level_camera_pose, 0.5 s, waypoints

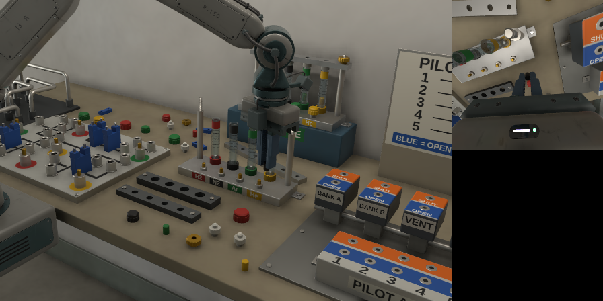R 91 414 900, 0 100 0, 67 0 -74, 11. Base. Camera 1369, 1 40 92, 100 -3 0
R523604475500600500567500426011 B500500500

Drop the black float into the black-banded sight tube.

R512587498500600500580500440008
